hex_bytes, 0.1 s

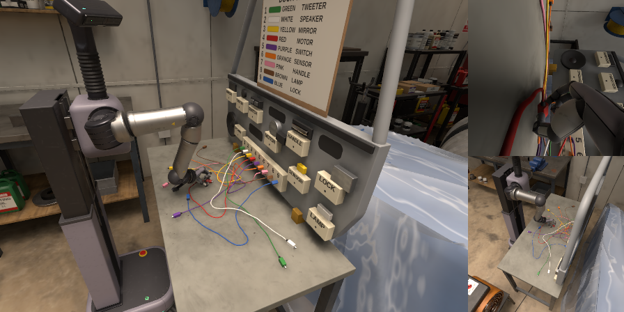R -98 666 957, 71 69 12, 13 -30 95, 6, tips 14 25 91, 15 51 92, 6 36 63, -9 33 56. Base. Camera 673, 1 48 88, 100 -3 0

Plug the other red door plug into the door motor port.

800800800800800800FFF80D8627C38107B37BC8008008008007FA7F3800800800
